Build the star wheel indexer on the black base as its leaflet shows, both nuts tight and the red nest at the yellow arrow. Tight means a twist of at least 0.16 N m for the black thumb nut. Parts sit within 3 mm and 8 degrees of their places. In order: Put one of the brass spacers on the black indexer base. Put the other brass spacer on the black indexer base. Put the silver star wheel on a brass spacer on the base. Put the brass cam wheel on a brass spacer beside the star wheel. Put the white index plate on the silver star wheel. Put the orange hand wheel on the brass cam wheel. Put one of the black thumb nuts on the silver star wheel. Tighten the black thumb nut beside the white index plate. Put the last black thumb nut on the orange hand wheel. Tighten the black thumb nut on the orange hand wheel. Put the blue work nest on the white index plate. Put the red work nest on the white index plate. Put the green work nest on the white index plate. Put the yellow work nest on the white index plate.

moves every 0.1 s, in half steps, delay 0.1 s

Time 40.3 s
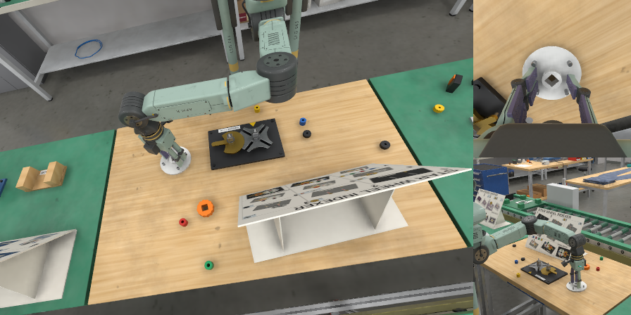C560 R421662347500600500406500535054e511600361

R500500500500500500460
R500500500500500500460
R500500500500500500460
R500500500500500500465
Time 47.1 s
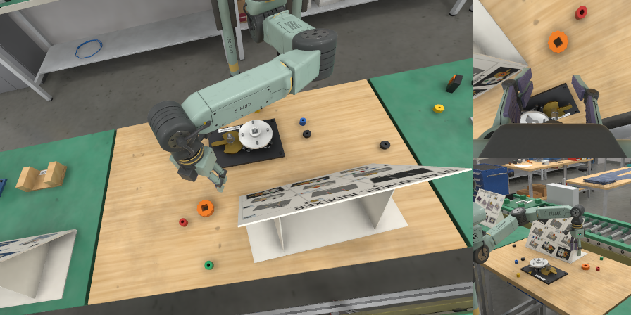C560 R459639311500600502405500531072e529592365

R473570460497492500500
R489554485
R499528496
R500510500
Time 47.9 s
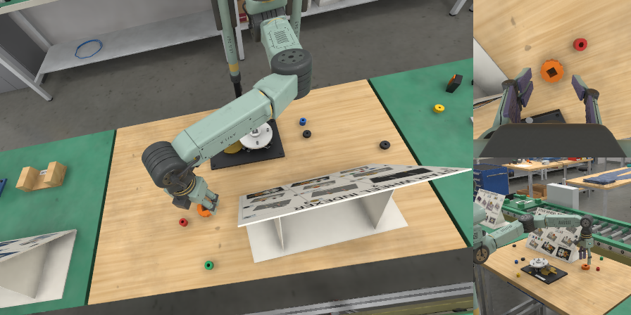C560 R452653302500600500403500525072e519600361

R499518498498440501500
R500518500500442500500
R500524500500454500500
R500528500500470500500
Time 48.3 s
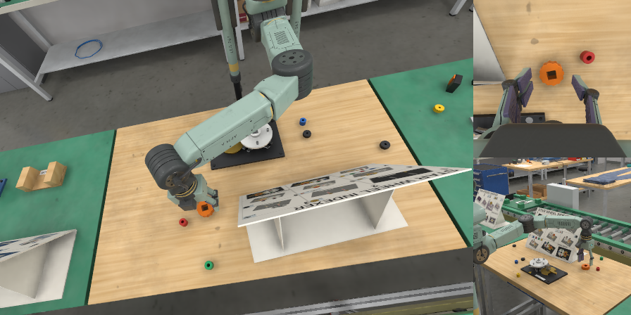C560 R452657301500600500401500487072e520600361

R500530500
R500526500500496500500
R500516500
hold
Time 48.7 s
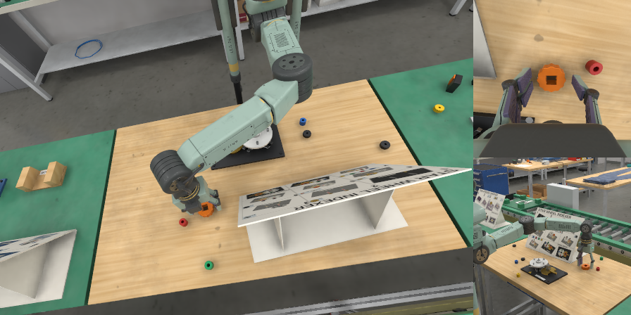C560 R452662301500600500404500473072e520603361

hold
R500500500500500500460
R500500500500500500460
R500500500500500500460
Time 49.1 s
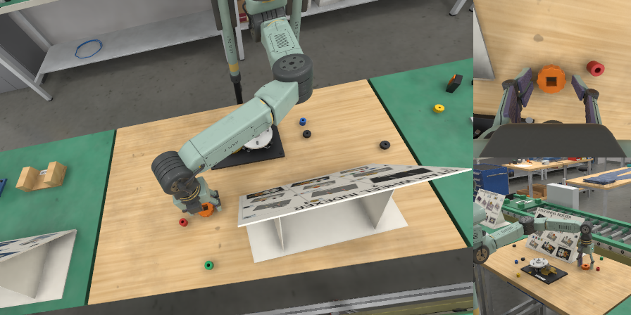C560 R452663301500600500404500473072e520603361

R500500500500500500460
R500500500500500500460
R500500500500500500460
R500500500500500500490
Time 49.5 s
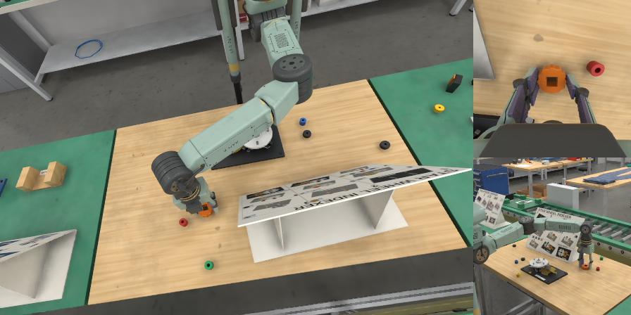C560 R452663301500600500404500473050e520603361

R500500500500500500490
R500500500500500500490
hold
R500494500
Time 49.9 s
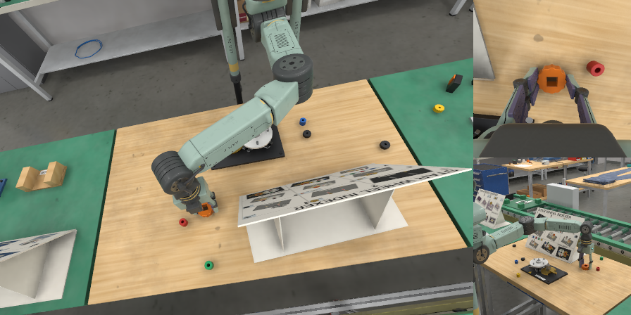C560 R452663301500600500404500473049e520603361

R501470502500498500500
R503438508502494499500
R510410527502480499500
R519400553501462502500
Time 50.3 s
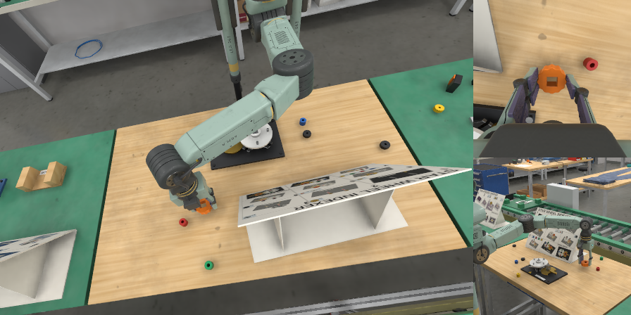C560 R452655303500600500405500470049e520600361

R530414578500442500500
R535444596502430499500
R537474602503426500500
R538488606503422500500e579472536
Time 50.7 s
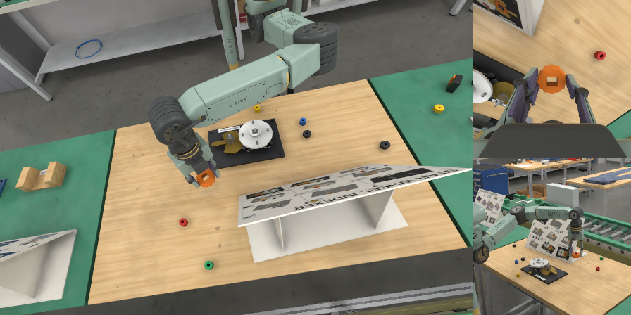C560 R458639319500600499426499433049e532588367

R540496605503424500500e571488532
R537500604503424500500e567502530
R537502604503422500500e565506531
R536502600503426500500e558496535
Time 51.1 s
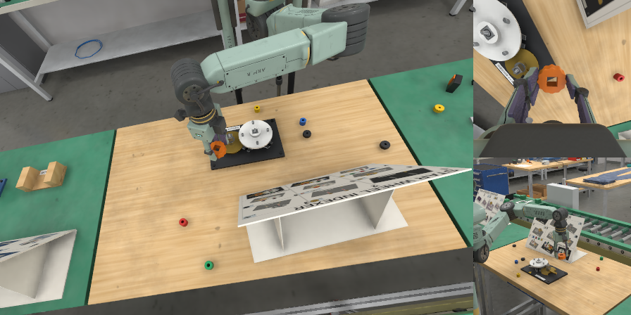C560 R466638341500600499472499404049e548585375

R530510585504438499500e548510525
R523516562504454499500e534522512
R513516535503474500500
hold
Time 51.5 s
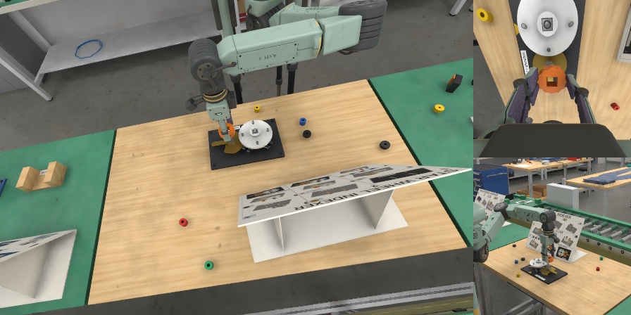C560 R472640357500600500512500401049e559586380

R500502503502498499500
hold
R500500500500500500500
R500502500
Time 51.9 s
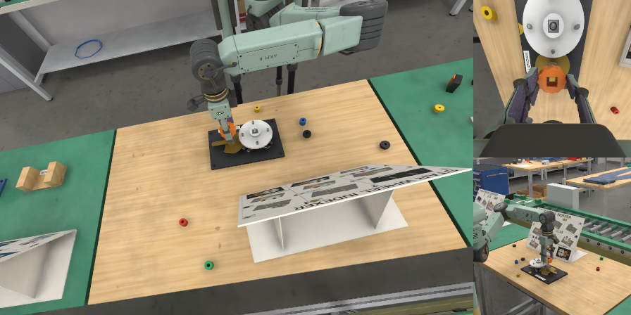C560 R472641357500600501513501401049e559587380

R499520498
R499538498498502501500
R499538498
R502532499
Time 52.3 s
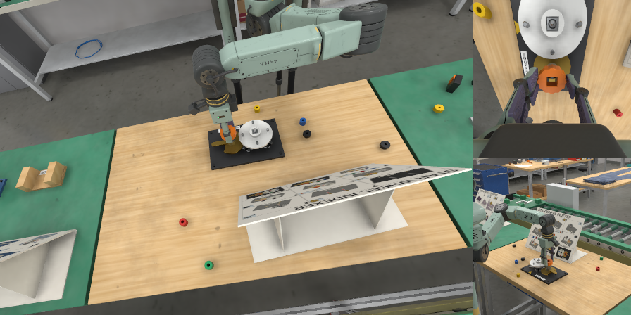C560 R472646357500600500512500401049e560589380

R500526500
R500528500
R500516500
hold
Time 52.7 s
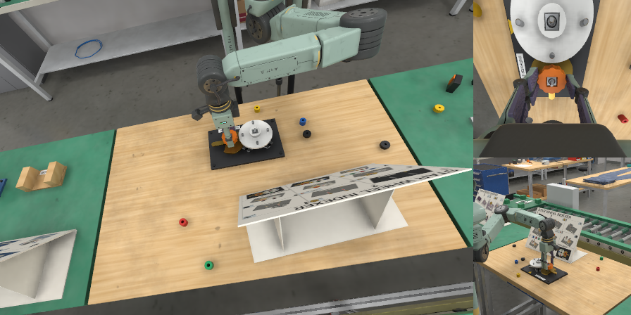C560 R472652357500600500512500401049e560591379

hold
R500502500500500500516
hold
hold
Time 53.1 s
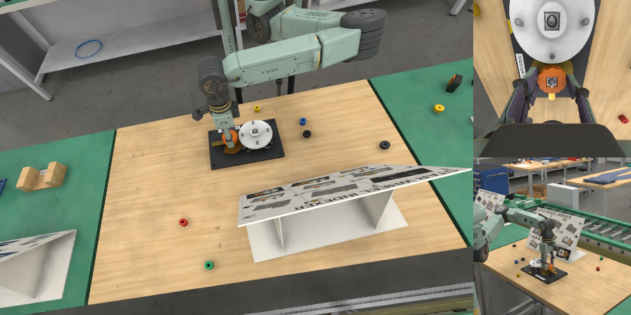C560 R472652357499600500512500401054e560592379

hold
hold
hold
R499482498
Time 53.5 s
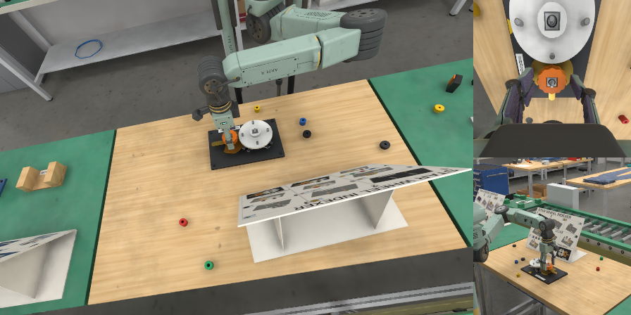C560 R472652357499600500512500401066e560592379

R499452498
R520432497500498500500
R558428495500494500500
R595442490500492500500
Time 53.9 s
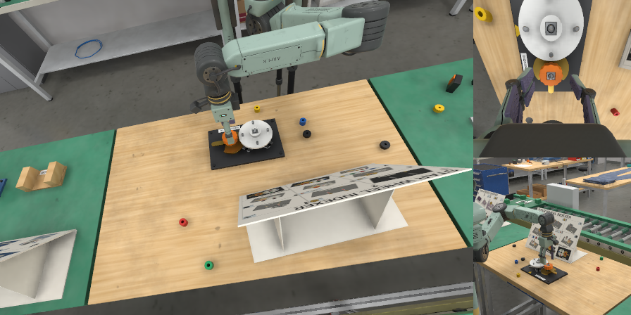C560 R475642357499600500513500401066e561588381

R619468490502490499500
R633490489502488499500
R635500488502488499500
R635502488500488500500
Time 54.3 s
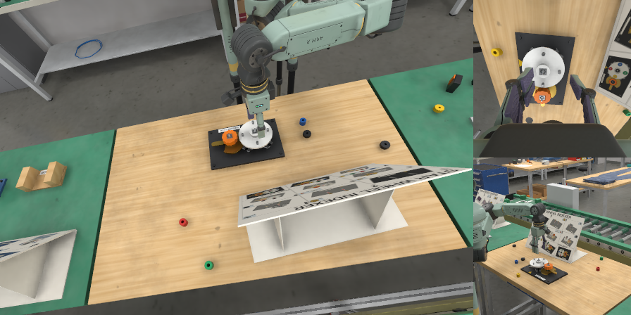C560 R500635354499600500521500402066e577588396

R639504487502486499500
R637502487500486497500e546500590
R634502486500488497500e534488587
R637500487499488498500
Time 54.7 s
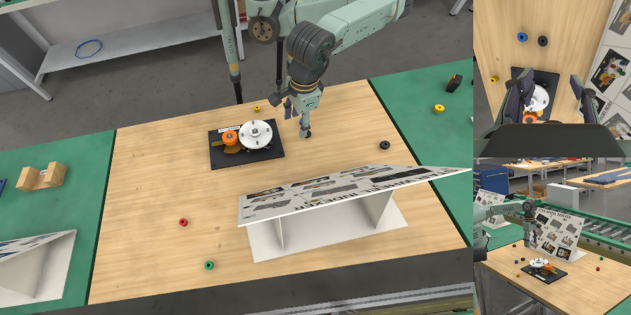C560 R528636352499600500530500405066e589593414

R635500488500488500500
R635502488502488499500e517506554
R637506487500486497500e509484553
R632510487499486498500e506486542
